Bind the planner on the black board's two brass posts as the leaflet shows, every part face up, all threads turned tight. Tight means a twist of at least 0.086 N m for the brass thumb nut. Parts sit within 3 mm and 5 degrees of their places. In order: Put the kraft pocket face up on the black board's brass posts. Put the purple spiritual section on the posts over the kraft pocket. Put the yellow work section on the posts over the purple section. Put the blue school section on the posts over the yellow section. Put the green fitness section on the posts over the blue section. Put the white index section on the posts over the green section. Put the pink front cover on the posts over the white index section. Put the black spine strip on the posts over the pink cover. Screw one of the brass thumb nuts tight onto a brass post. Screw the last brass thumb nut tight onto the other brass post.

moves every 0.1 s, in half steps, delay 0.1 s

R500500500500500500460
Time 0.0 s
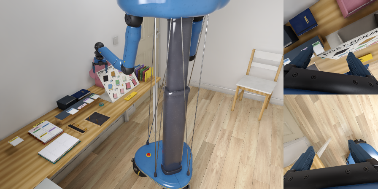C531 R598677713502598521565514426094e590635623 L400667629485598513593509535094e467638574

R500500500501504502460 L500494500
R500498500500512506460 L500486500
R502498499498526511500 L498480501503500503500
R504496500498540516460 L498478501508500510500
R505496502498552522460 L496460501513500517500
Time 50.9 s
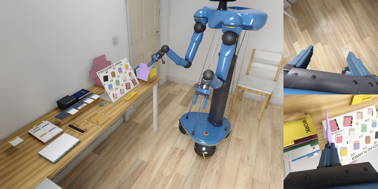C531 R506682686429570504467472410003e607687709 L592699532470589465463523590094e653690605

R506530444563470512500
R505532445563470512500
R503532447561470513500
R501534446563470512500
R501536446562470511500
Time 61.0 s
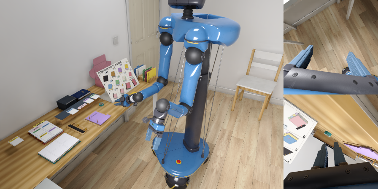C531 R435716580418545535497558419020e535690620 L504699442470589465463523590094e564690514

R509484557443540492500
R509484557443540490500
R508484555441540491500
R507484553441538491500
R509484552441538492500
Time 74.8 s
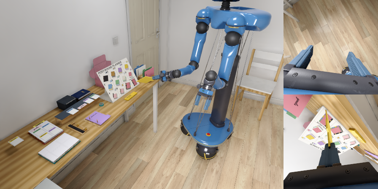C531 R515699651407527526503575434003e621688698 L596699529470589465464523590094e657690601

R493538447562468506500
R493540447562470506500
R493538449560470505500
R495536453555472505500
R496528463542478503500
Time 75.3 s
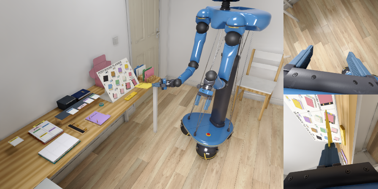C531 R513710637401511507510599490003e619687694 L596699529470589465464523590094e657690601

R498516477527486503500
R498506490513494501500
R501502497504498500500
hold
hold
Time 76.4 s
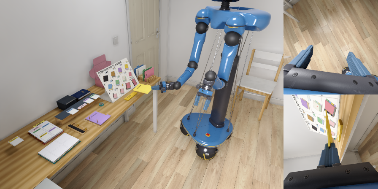C531 R511713630400509500509599509003e617686691 L594698527470589465464523590094e655690600

B518509500
B520510500
B523511500
B526513500
B528514500
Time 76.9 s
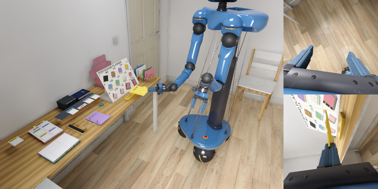C531 R503713623400509500509599509003e608686683 L586699520470589465464523590094e647690592

B530515500
B532516501
B534517501
B536518500
B537519500
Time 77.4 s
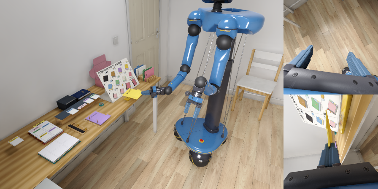C531 R487713608400509500509599509003e594686670 L570699505470589465463523590094e633690579

B538520500
B539520500
B540520500
B541520500
B541520500
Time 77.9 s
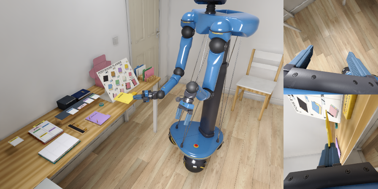C531 R469713591400509500509599509003e577686654 L552699488470589465463523590094e615690562

B540520500
B540520500
B539520500
R500498500 B538519501
B537519501
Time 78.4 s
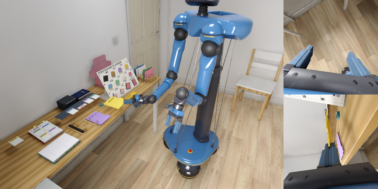C531 R451713574400509500509599509003e558686637 L534699471470589465463523590094e597690545

B537518500
B535517500
B533516500
B530516500
B528514500
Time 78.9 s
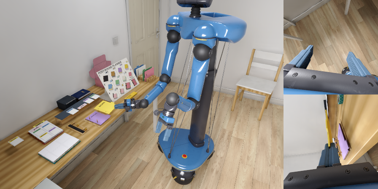C531 R434713559400509500509599509003e542686621 L518699456470589465463523590094e581690530

B525513500
B523512500
B520510500
B518508500
B515507500
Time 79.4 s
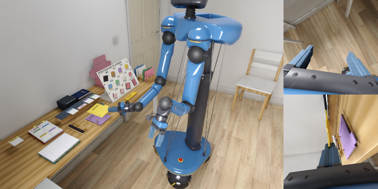C531 R424713549400509500509599509003e530686611 L508699446470589465463523590094e569690519

B512506500
B508505500
B505503500
hold
hold
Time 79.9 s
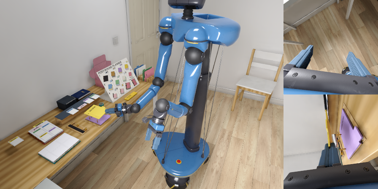C531 R420713545400509500509599509003e526686606 L503699442470589465463523590094e564690515

hold
R502506499
R501514497
R503518497500498500500
R504520499
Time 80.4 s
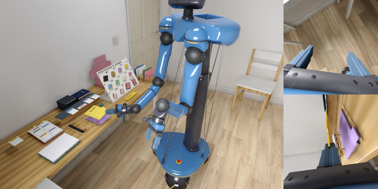C531 R420715545400509500509599509003e525686606 L504699443470589465463523590094e565690515

R503516501
R500510500
R500510500
R500514500
R500522500
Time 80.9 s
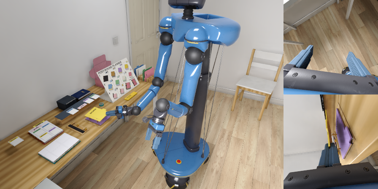C531 R420719545400508499508599509003e525685605 L504699443470589465463523590094e564690515

R500522500
R501520502
R501514502
hold
R500500500
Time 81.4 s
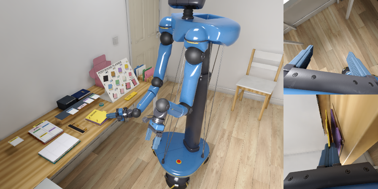C531 R420724545400509498508599509003e523684603 L504699443470589465463523590094e564690515

hold
hold
R500500500500500500510
R500500500500500500506
hold
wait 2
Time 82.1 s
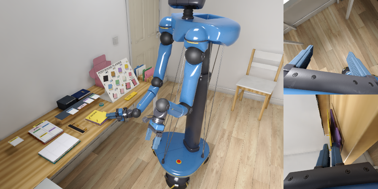C531 R420725545400509499509599509013e523684603 L504699443470589465463523590094e564690515

hold
R505498502
R513496506
R523496510
R536494516
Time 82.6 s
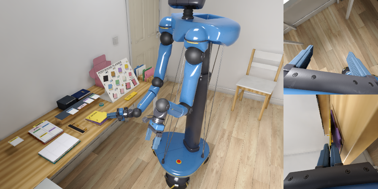C531 R422724546400509499509599509008e524685604 L504699443470589465463523590094e564690515

R544490520
R546484521
R537476518501500502512
R521464509
R505458502
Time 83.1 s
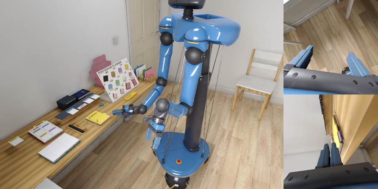C531 R433720550400509498508599509008e533689614 L504699443470589465463523590094e564690515

R496462500
R493474498
hold
hold
hold
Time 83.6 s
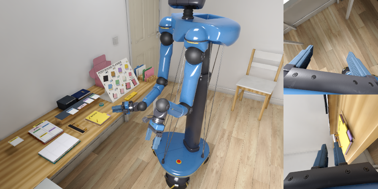C531 R432713550400508499508599509020e534690616 L504699443470589465463523590094e564690515

R500498500
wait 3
B498499500
B493497500
B485493500
B476489501
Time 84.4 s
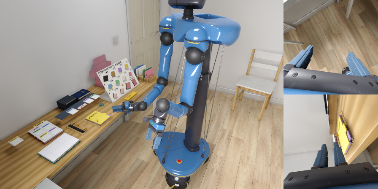C531 R433713551400508499508599509020e535690617 L504699443470589465463523590094e565690516

B468485501
B462483501
B456480500
B451477501
B447475501
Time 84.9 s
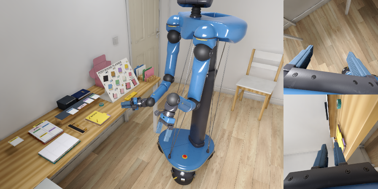C531 R451713566400508498508599509020e551689630 L522699458470589465463523590094e581690529

B443474501
B440473501
B439472501
B438472501
B439472501
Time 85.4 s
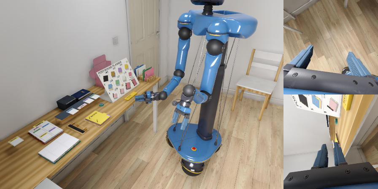C531 R478712589400508498508599509020e577690653 L550699482470589465463523590094e608690552

B441473501
B444474501
B447476501
B452478501
B457480501
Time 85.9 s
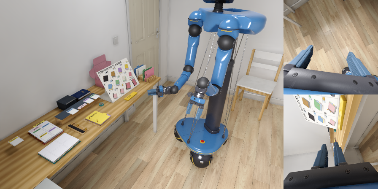C531 R505712612400508497508599509020e604690676 L577698505470589465462523590094e635690576

B463483501
B471487500
B479490500
B486493500
B493497500
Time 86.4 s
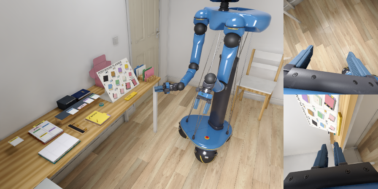C531 R519712624400508497508599509020e619690690 L592698518470589464462523590094e650690590

hold
hold
hold
hold
hold
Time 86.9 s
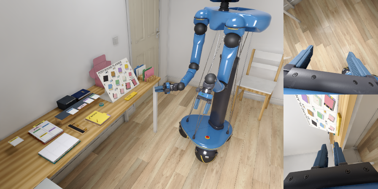C531 R519713624400508497508599509020e620690691 L592699517470589465462523590094e652690591

hold
hold
hold
R499494513492506497500
R496486529480512493500
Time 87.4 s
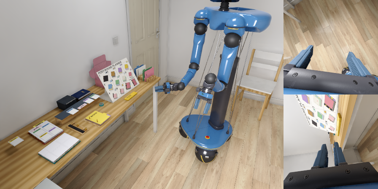C531 R519713625400509498508599508020e621690691 L592699518470589465462523590094e652690591

R494478552465520486500
R495472570454526481500
R492468580446530478500
R493466582442534477500
R493468582443538479500
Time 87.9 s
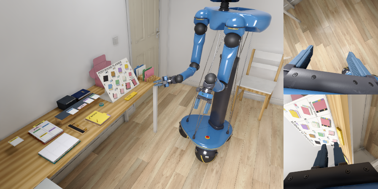C531 R517705642405528513522591465020e623690697 L592699518470589465462523590094e652690591

R493472582444538483500
R494474579443540485500
R494476579444542487500
R493476578444544489500
R495478577445544491500
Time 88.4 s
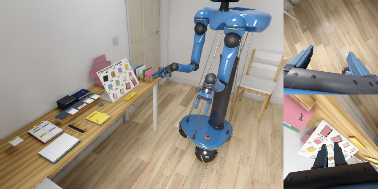C531 R516698665419553525510554417020e622691699 L592699518470589465462523590094e652690591

R495482577447546490500
R494486575449546490500
R496490572449548490500
R496492572450550491500
R496492572450550491500
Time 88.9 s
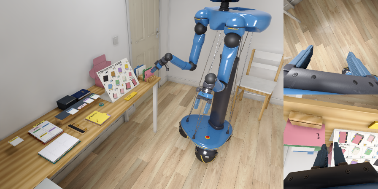C531 R514694685436573525471507405020e617690700 L592699518470589465462523590094e652690591

R496492572450548491500
R496492572450548491500
R493490571448548494500
R493490571448548494500
R492492574448548494500
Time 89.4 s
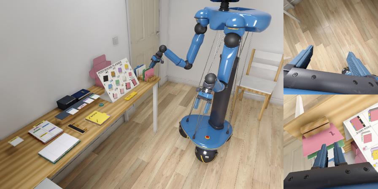C531 R513692705451586510431468435020e607688704 L592699518470589465462523590094e652690591

R491492572447548495500
R491492572447546495500
R490496575447544495500
R491500576446542493500
R491502576443540492500
